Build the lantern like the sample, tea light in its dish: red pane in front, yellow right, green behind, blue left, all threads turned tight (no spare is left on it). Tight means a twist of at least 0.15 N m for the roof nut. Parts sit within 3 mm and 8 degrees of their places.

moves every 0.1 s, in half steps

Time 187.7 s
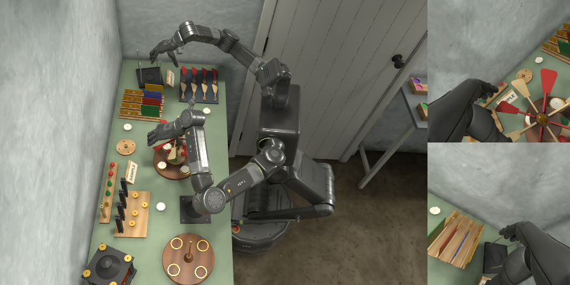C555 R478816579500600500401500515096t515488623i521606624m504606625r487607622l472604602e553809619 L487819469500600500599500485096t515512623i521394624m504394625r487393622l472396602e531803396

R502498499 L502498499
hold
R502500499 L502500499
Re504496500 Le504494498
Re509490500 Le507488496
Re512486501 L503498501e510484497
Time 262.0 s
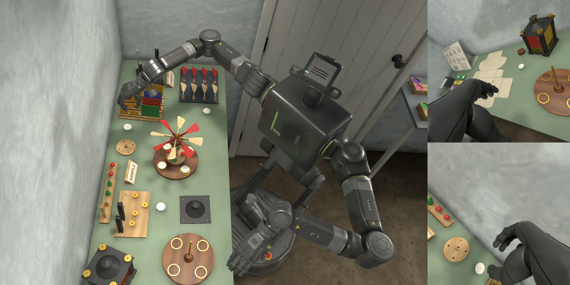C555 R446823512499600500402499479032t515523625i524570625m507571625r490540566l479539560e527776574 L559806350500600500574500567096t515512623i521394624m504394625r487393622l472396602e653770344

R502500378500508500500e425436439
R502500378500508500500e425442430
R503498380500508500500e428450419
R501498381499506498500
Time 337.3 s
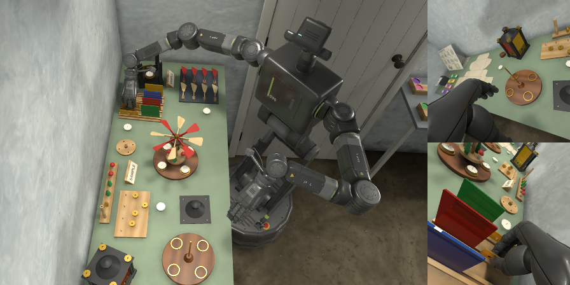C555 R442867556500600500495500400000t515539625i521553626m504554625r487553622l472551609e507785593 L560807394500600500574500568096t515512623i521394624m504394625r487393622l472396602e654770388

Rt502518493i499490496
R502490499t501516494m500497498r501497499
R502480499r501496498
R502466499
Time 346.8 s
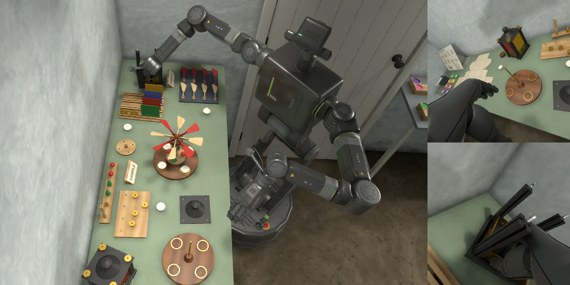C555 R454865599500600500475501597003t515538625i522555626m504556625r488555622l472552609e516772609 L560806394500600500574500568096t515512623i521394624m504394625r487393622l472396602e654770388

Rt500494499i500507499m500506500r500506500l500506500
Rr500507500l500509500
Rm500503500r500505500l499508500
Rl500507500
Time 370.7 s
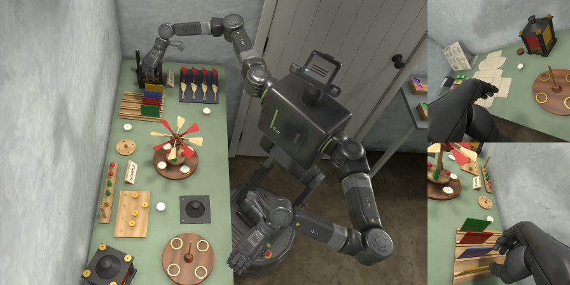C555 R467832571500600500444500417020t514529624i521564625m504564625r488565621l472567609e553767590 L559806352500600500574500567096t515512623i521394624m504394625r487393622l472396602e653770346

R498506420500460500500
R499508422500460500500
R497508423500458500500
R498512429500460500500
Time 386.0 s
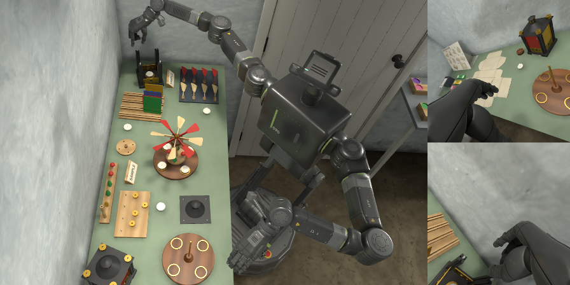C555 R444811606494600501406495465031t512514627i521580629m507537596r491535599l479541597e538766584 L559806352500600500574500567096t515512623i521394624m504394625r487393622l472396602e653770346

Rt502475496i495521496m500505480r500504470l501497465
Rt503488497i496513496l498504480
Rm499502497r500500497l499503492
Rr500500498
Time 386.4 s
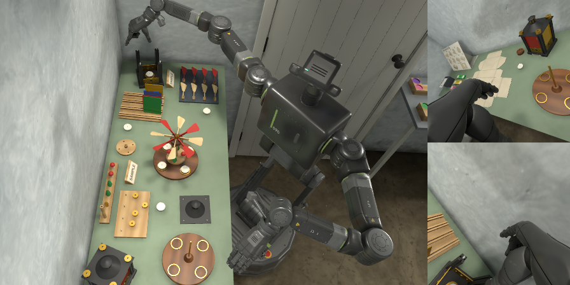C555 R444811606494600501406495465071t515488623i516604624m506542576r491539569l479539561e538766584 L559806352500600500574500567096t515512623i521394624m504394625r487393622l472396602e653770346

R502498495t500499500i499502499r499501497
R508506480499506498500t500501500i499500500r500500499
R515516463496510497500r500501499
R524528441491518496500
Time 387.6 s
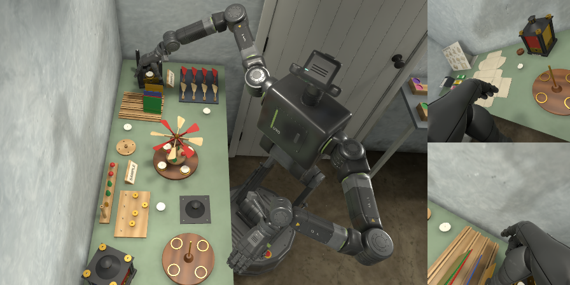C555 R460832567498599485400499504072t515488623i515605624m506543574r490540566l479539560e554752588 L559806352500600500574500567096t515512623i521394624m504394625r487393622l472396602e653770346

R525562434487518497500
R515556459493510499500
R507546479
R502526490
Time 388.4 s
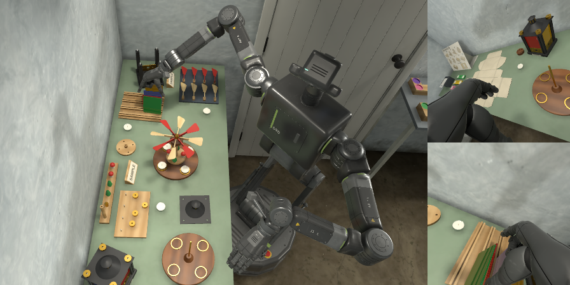C555 R463845557498598480401500513072t515488623i515605624m506543574r490540566l479539560e550754587 L559806352500600500574500567096t515512623i521394624m504394625r487393622l472396602e653770346

R503506487514500497500
R502508486519498497500
R501506488517498498500
R501510488513500498500
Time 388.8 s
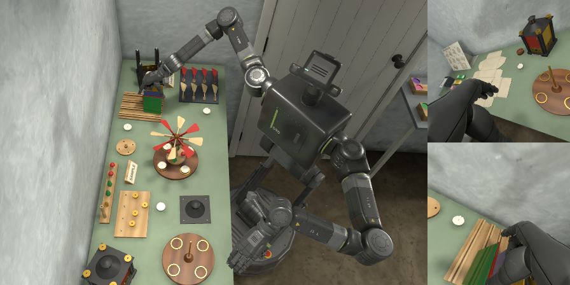C555 R464846556499600490401501512072t515488623i515605624m506543574r490540566l479539560e548756587 L559806352500600500574500567096t515512623i521394624m504394625r487393622l472396602e653770346

R502516490506500499500
R502520495
R502520499
R499520498
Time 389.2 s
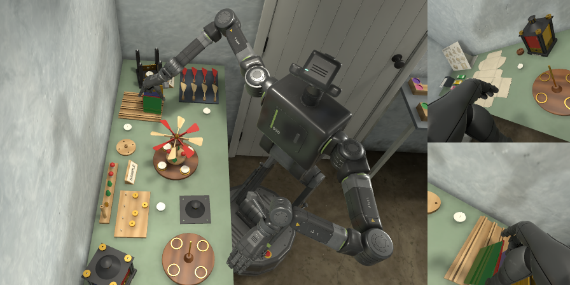C555 R464850555500600493401501512072t515488623i515605624m506543574r490540566l479539560e546758587 L559806352500600500574500567096t515512623i521394624m504394625r487393622l472396602e653770346

R501522497
R501522497
R502520499
R501510497
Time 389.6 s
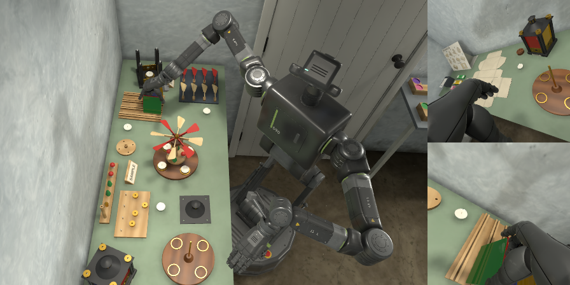C555 R464855555500600493401501512072t515488623i515605624m506543574r490540566l479539560e544761586 L559806352500600500574500567096t515512623i521394624m504394625r487393622l472396602e653770346

R501502497
hold
hold
hold
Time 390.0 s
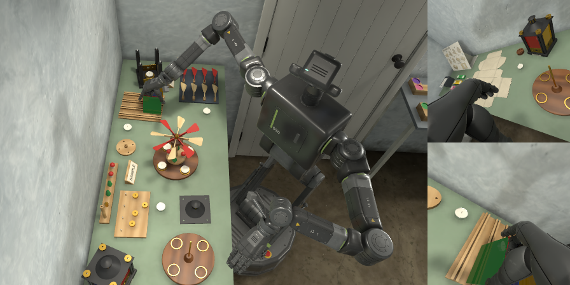C555 R464856555500600493401501512072t515488623i515605624m506543574r490540566l479539560e544761586 L559806352500600500574500567096t515512623i521394624m504394625r487393622l472396602e653770346

hold
hold
R499500498
hold
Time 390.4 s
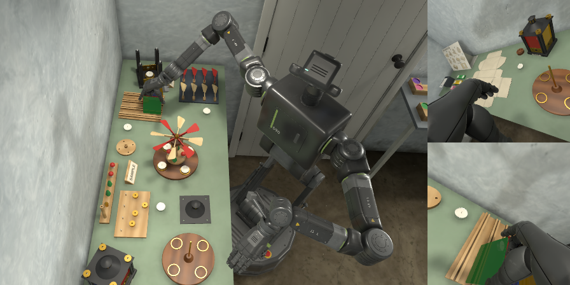C555 R464856555500600493401501512072t515488623i515605624m506543574r490540566l479539560e544761586 L559806352500600500574500567096t515512623i521394624m504394625r487393622l472396602e653770346

hold
R502498499
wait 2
R500496500501496502500
R500494500501492502500t500506502i500497501
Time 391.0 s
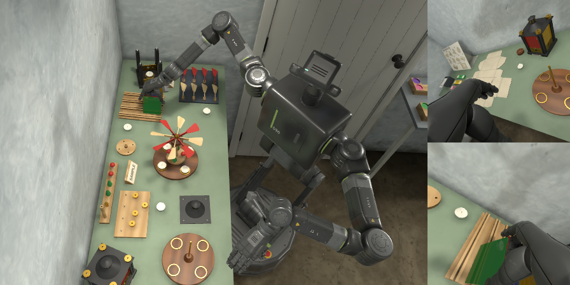C555 R464856555499600493401500511072t515488623i515605624m506543574r490540566l479539560e544761586 L559806352500600500574500567096t515512623i521394624m504394625r487393622l472396602e653770346

R500492500501490502500t500508502i500495502
R500494500500492500500
R500496500500494500500i500501500
Ri500497501m500500499r500500499l500500499
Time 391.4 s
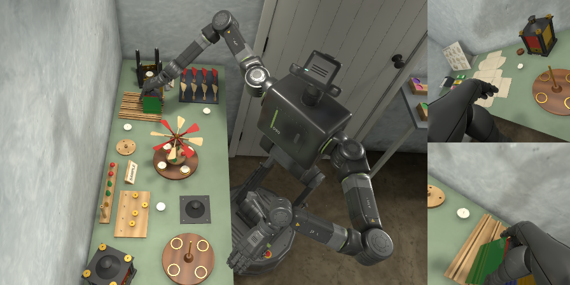C555 R463855555499600493400500505066t517492624i515602625m506543574r490540566l479539560e544759586 L559806352500600500574500567096t515512623i521394624m504394625r487393622l472396602e653770346

Rt498507502i500493502m500500497r500500497l500500497
hold
Rt498507502m500500497r500500497l501500497
R503498501m500500497r500500497l501501498
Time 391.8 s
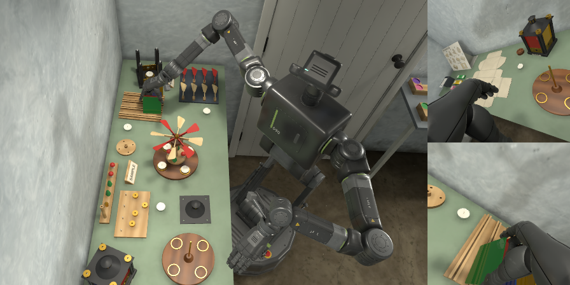C555 R463855555499600493400500505063t518494624i515600626m506543572r490540564l479539557e544759586 L559806352500600500574500567096t515512623i521394624m504394625r487393622l472396602e653770346

Rm500500497r500500497l501501498
Rm500500497r500500497l500500498
hold
Rt496506501i500495501m500500497r500501498l500500498
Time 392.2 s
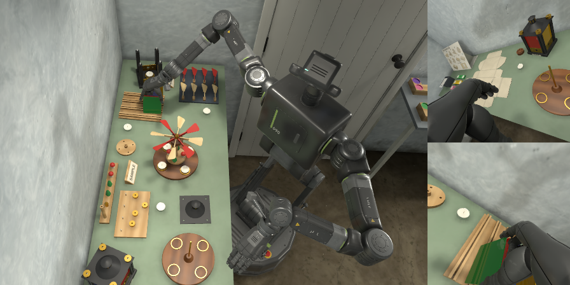C555 R464855555499600493400500505062t518494625i515600626m506543568r491540560l479540554e544759586 L559806352500600500574500567096t515512623i521394624m504394625r487393622l472396602e653770346

hold
Rt498503501i500498501m500500499r500500499
Rt501500500i500501500m500500502r500499501l500500501
Rt501499500i500502500m500500502
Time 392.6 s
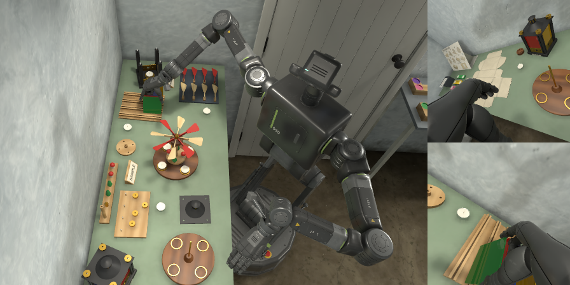C555 R464855555499600493400500505064t519493625i515600625m506543567r491540559l479540553e544759586 L559806352500600500574500567096t515512623i521394624m504394625r487393622l472396602e653770346

Rt500499500i500501500
R501498497t499498499i500502499
hold
Ri500501500
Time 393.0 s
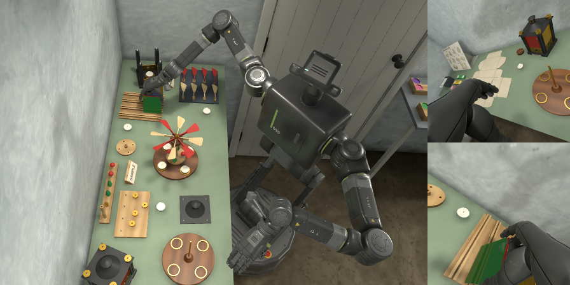C555 R464855556499600493400500505066t519492624i515602625m506543568r491540560l479540554e544759586 L559806352500600500574500567096t515512623i521394624m504394625r487393622l472396602e653770346

hold
Rt499500500
hold
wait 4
R502498499497498499500
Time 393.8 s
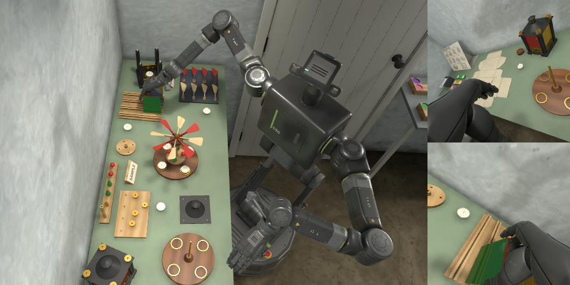C555 R464855555499600493400500505067t518491624i515602625m506543568r491540560l479540554e544759586 L559806352500600500574500567096t515512623i521394624m504394625r487393622l472396602e653770346

R502496499493496499500
R501494502489496501500t500499500m500500501r500500501l500500501
R501492502485494501500
R502492504485494501500
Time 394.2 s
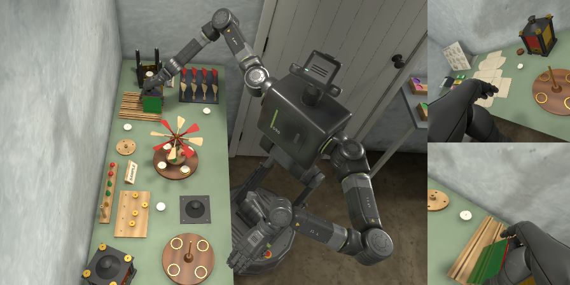C555 R464855556500599484400500501068t518490624i515602625m506543569r491540561l479540555e543757585 L559806352500600500574500567096t515512623i521394624m504394625r487393622l472396602e653770346

R501494502487494500500
R500496500491496500500
hold
hold
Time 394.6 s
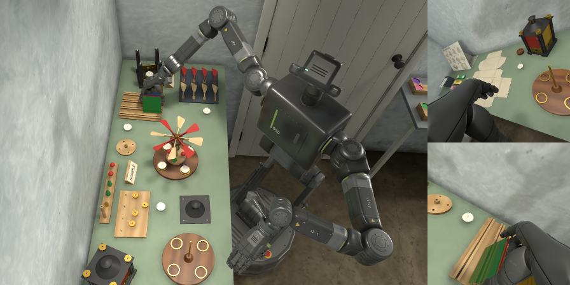C555 R464854556500598479400500499068t518490624i515602625m506543569r491540561l479540555e540751583 L559806352500600500574500567096t515512623i521394624m504394625r487393622l472396602e653770346

hold
hold
hold
Rt498500500i500501500m500500503r500500502l500500502
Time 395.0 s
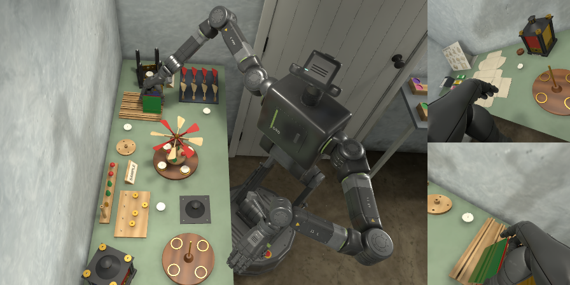C555 R464854556500598479400500499068t518490624i515602625m506543569r491540561l479540555e540752583 L559806352500600500574500567096t515512623i521394624m504394625r487393622l472396602e653770346

Rt498499500i500502500m500500504r499500503
Rt498499500m500500504r499501504
Rt499501500i500499500r500500502l500500502
R500498500507500501500t499498499i500502499r500500502
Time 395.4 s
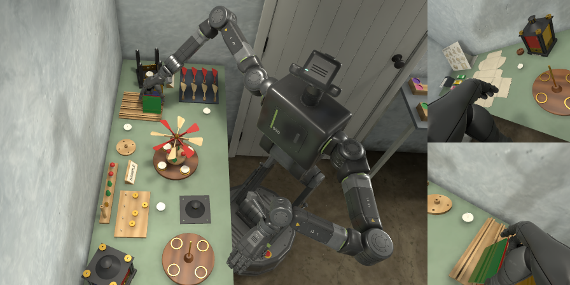C555 R464854556500598479400500499069t516489624i515603624m506543573r490540565l478540557e540752583 L559806352500600500574500567096t515512623i521394624m504394625r487393622l472396602e653770346

R501498502516498501500m500500501r500500501e530532519
R502498499525498501500
R501498497530498501500t499500500l501499501
R500498496530500501500
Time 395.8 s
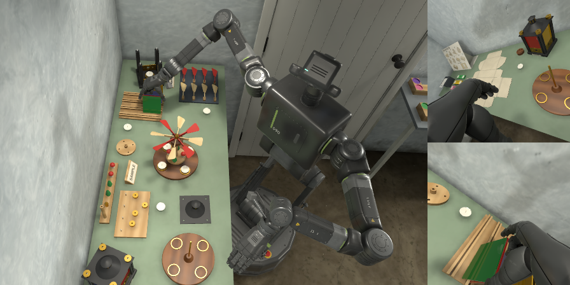C555 R464854557500600497400500498072t516488623i515605624m506543574r490540566l479539559e545758586 L559806352500600500574500567096t515512623i521394624m504394625r487393622l472396602e653770346

R501500493529500499500t499500500
R500500491529500499500t499500500
R499500489529500499500
R499502489529500499500
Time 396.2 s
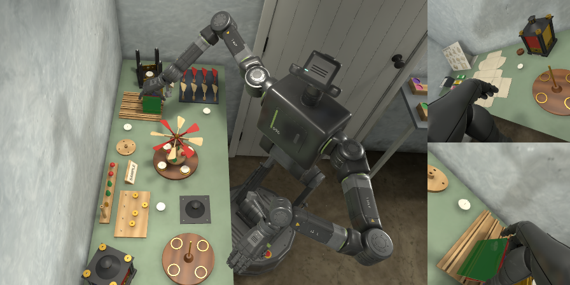C555 R464855556500599516400501498072t515487623i515605624m506543574r490540566l479539559e542761585 L559806352500600500574500567096t515512623i521394624m504394625r487393622l472396602e653770346

R500504491529500499500
R500504491530500501500
R500506491530500501500
R500506491524500499500
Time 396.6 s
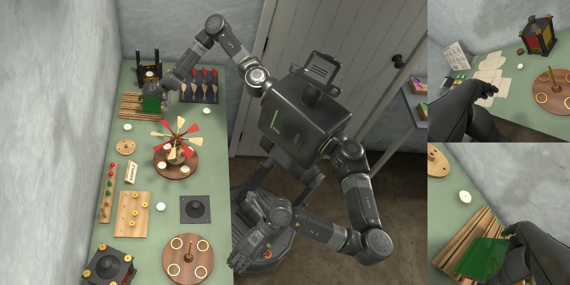C555 R464856556500593536400501498072t515487623i515605624m506543574r490540566l479539559e536763582 L559806352500600500574500567096t515512623i521394624m504394625r487393622l472396602e653770346

R501508493515500499500
R502504495509500500500
hold
Ri500501500
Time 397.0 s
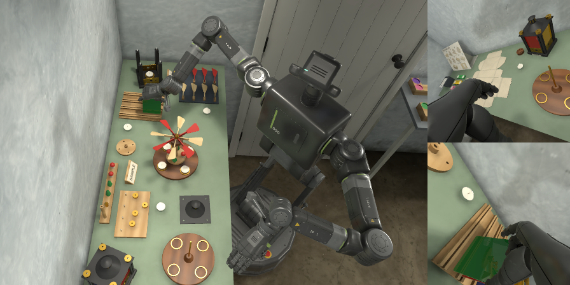C555 R464857555500591541400501498072t515487623i515605623m506543574r490540566l479539559e533764581 L559806352500600500574500567096t515512623i521394624m504394625r487393622l472396602e653770346

R502498499
hold
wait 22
R501498497500504500500
R501498497499508503500t500506502i500491502
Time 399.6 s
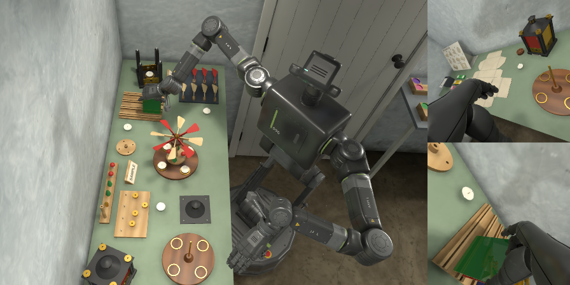C555 R464857555501591541400501499073t515487623i515606623m506543574r490540566l479539559e532764581 L559806352500600500574500567096t515512623i521394624m504394625r487393622l472396602e653770346

R500498496499508503500t500508502i500489502
R501498497t500507501i500490501
Rt500504500i500494500
Rt500502501i500497501
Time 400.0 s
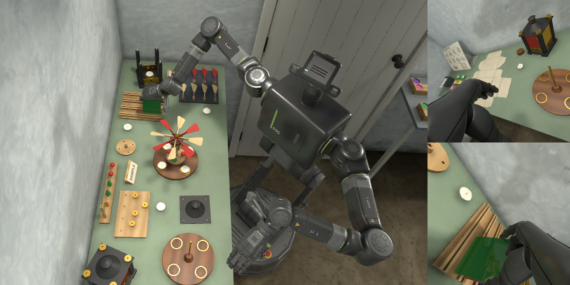C555 R464857555501592540400500503061t515494624i515596625m506543574r490540566l479539559e532764580 L559806352500600500574500567096t515512623i521394624m504394625r487393622l472396602e653770346

Rt500505502i500495502m500500497r500500498l500501498
Rr500500497l500500497
Rt500508501i500493500m500500497
Ri500493500m500500497r500500497l500500498
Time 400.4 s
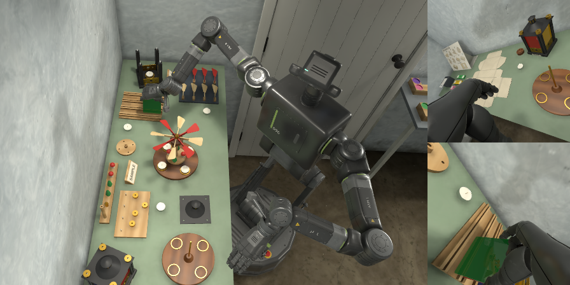C555 R464857555501592540400500503061t515494625i515596626m506543571r490540563l479539557e532764580 L559806352500600500574500567096t515512623i521394624m504394625r487393622l472396602e653770346

Rm500500497r500500497l501501498
Rm500500497
Rr500501498l500501498
hold
hold
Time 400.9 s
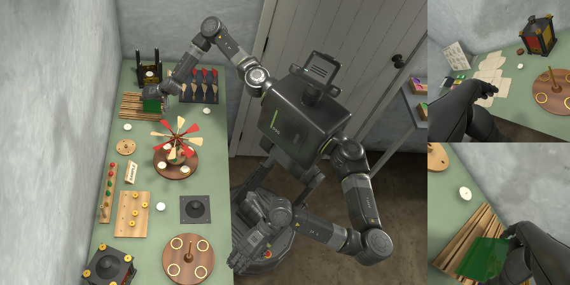C555 R464857555501592540400500503060t515495624i515595625m506543567r490540560l479540554e532764580 L559806352500600500574500567096t515512623i521394624m504394625r487393622l472396602e653770346

R501494497m500501499r500501499
R500490496
R500488496
R500488496
